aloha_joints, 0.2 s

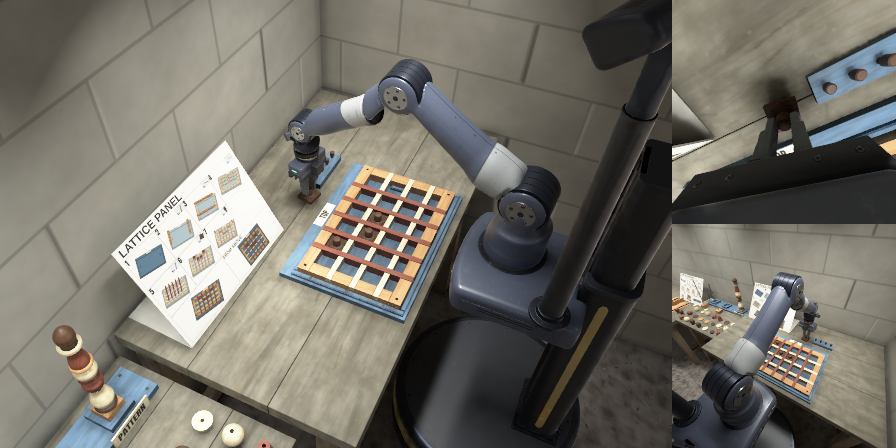R joints 4 65 58 -1 57 6, 644 -47 50, 0 -1 -100, -17 -98 1, 20. Torso joints 539. Base. Camera 36 1026 1227, 30 -61 -73, -90 -43 -1
[0.078, 1.134, 1.006, -0.009, 0.997, 0.102, 0.19, 0.539, 0.000, 0.000, 0.000]

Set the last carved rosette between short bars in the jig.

[0.090, 1.043, 1.090, -0.009, 1.005, 0.068, 0.00, 0.539, 0.000, 0.000, 0.000]
